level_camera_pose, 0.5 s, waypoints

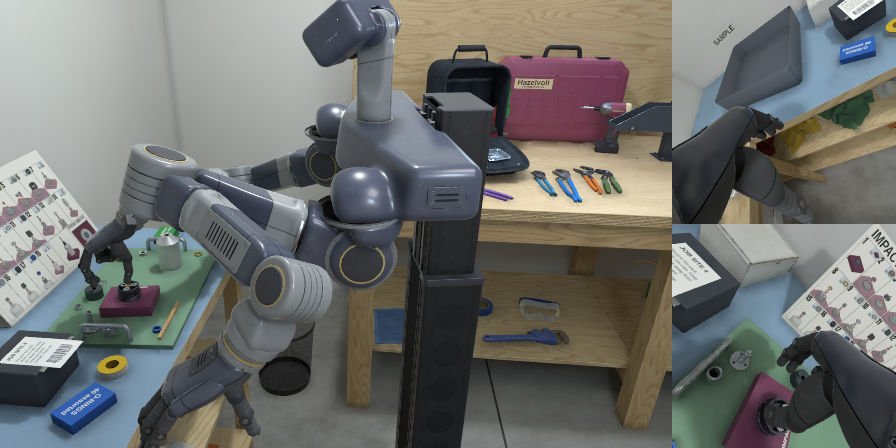R -477 596 1005, 0 100 1, -100 0 -9, 51, tips 15 14 125, 24 80 126, 6 80 125, -10 40 66, -21 40 59. L -160 516 505, 0 100 0, 100 0 9, 96, tips 15 12 123, 21 -106 124, 4 -106 125, -13 -107 122, -28 -104 102. Base. Camera 699, 0 42 91, 100 -1 0
R381649501500600501400500491051t500500500i500500500m500500500r500500500l500500500 L460629376500600500600500509096t500500500i500500500m500500500r500500500l500500500 B500500500

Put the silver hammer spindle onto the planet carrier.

R373653488500600501400500492051t499499500i500501500
